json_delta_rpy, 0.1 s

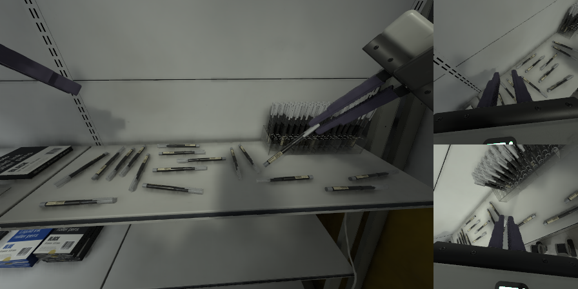R 481 -126 1247, 39 46 -80, -37 -72 -59, 9. L 405 405 1314, 70 -23 -67, -31 -95 0, 30. Base. Head 13 31. Camera 158 20 1366, 84 20 -51, 23 -97 0

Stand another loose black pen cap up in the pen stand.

{"right": {"position": {"x": 9.7, "y": 8.2, "z": 15.5}, "rotation": {"roll": -4.6, "pitch": -7.4, "yaw": 0.6}, "grip": 0.00}}
